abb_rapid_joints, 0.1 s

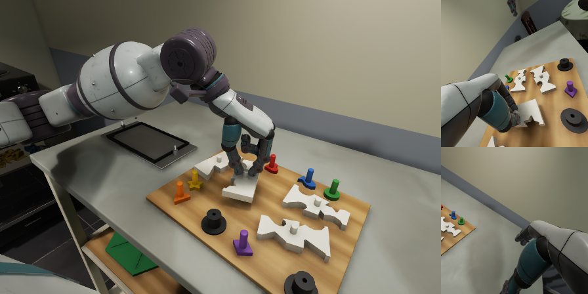R joints 10 66 83 126 80 -114 25, 383 -624 231, 1 0 -100, 94 -34 0, 119, tips 21 -14 152, 30 130 154, 6 130 155. L joints 111 15 -66 112 74 -77 13, 586 -220 67, 0 0 -100, -21 98 0, 0, tips 21 -45 153, 24 -73 154, 9 -54 80. Torso joints 279. Camera 175 -281 362, 83 24 -51, 29 -96 3
T_ROB_R: MoveAbsJ [10.3,66.3,83.0,125.9,79.7,-114.4,24.9], vmax, fine, tool0;
T_ROB_R: g_MoveTo 119.0;
T_ROB_R: Set_thumb [21.3,-13.6,151.9];
T_ROB_R: Set_index [29.9,129.6,153.6];
T_ROB_R: Set_middle [5.8,130.3,154.5];
T_ROB_L: MoveAbsJ [111.0,15.3,-66.1,111.5,74.0,-77.2,13.1], vmax, fine, tool0;
T_ROB_L: g_MoveTo 0.0;
T_ROB_L: Set_thumb [21.5,-44.8,152.9];
T_ROB_L: Set_index [24.1,-72.8,154.3];
T_ROB_L: Set_middle [8.9,-54.2,80.2];
Set_torso [278.9];

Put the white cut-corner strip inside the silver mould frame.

T_ROB_R: Set_thumb [21.2,-13.5,151.9];
T_ROB_R: Set_index [30.0,129.5,153.6];
T_ROB_R: Set_middle [5.7,130.2,154.5];
T_ROB_L: MoveAbsJ [112.3,17.3,-65.0,113.8,71.5,-79.5,21.2], vmax, fine, tool0;
T_ROB_L: Set_thumb [22.3,-50.7,151.3];
T_ROB_L: Set_index [24.9,-66.7,152.5];
T_ROB_L: Set_middle [8.9,-56.2,78.2];
